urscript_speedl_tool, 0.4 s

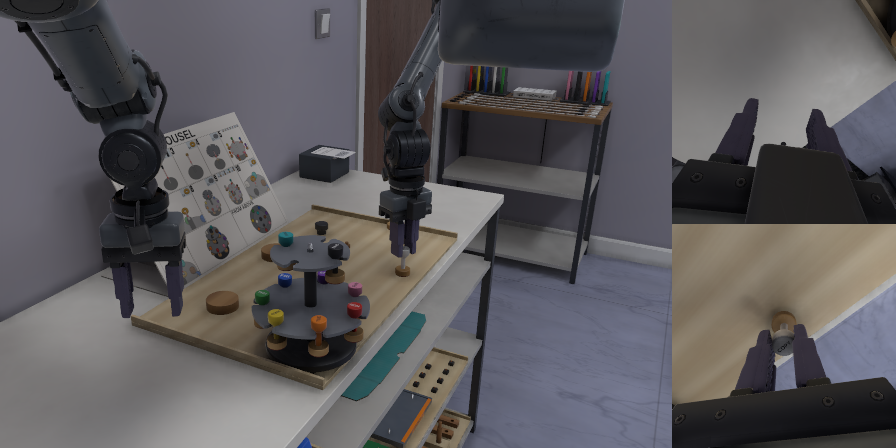R 139 534 1171, 0 100 0, 86 0 50, 22. L -240 418 736, 0 100 0, 100 0 8, 53. Base. Camera 1420, 0 38 92, 100 0 0

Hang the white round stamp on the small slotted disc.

speedl(in_tool([0.000, 0.000, -0.059, 0.00, 0.00, 0.00]), a=5) # right
rq_move(252) # right
speedl(in_tool([0.000, 0.000, 0.000, 0.00, 0.00, 0.00]), a=5) # left
rq_move(111) # left
set_base([0.000, 0.000, 0.000])
